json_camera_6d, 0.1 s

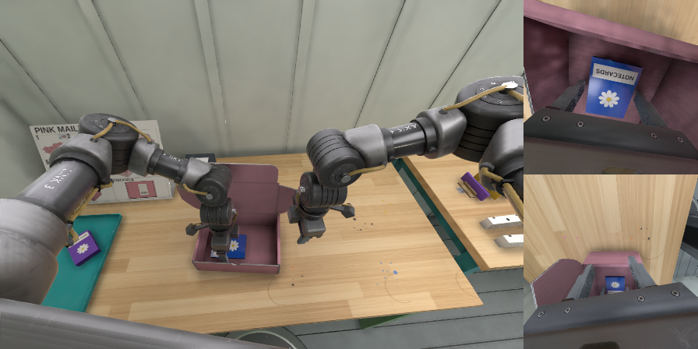R 102 148 600, -9 58 81, 13 82 -56, 60. L -113 228 713, 0 65 76, 5 -76 65, 89. Base. Head 8 49. Camera 714, 0 -65 -76
{"right": {"position": [0.102, 0.148, 0.600], "rotation": [0.987, -0.061, 0.147, 0.134, 0.816, -0.563], "gripper": 0.060}, "left": {"position": [-0.113, 0.228, 0.713], "rotation": [-0.999, -0.038, 0.030, 0.049, -0.755, 0.654], "gripper": 0.089}, "base": [0.000, 0.000, 0.000], "head": [0.138, 0.862]}

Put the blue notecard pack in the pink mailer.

{"right": {"position": [0.102, 0.148, 0.600], "rotation": [0.987, -0.061, 0.147, 0.134, 0.816, -0.563], "gripper": 0.060}, "left": {"position": [-0.114, 0.189, 0.669], "rotation": [-0.999, -0.039, 0.031, 0.050, -0.755, 0.653], "gripper": 0.089}, "base": [0.000, 0.000, 0.000], "head": [0.138, 0.862]}
